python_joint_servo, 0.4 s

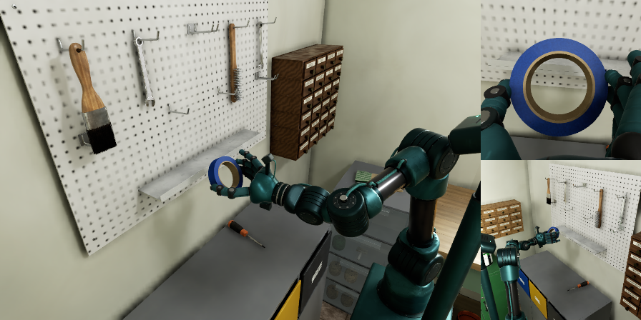R joints -64 10 105 64 -15 108, 516 359 441, 100 6 5, 6 -99 8, 104, tips 0 -64 144, 35 78 145, 12 58 147, -12 59 146, -35 77 145. Camera 65 928 878, 52 -71 -47, -82 -58 -3
arm.servo_j([-1.123, 0.182, 1.832, 1.125, -0.256, 1.885])
arm.gripper.move(0.104)
arm.move_thumb(0.000, -0.064, 0.144)
arm.move_index(0.035, 0.078, 0.145)
arm.move_middle(0.012, 0.058, 0.147)
arm.move_ring(-0.012, 0.059, 0.146)
arm.move_little(-0.035, 0.077, 0.145)

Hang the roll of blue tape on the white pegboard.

arm.servo_j([-1.095, 0.239, 1.636, 1.204, -0.415, 1.837])
arm.gripper.move(0.089)
arm.move_thumb(0.000, -0.056, 0.146)
arm.move_middle(0.012, 0.052, 0.148)
arm.move_ring(-0.012, 0.052, 0.147)
arm.move_little(-0.035, 0.078, 0.145)
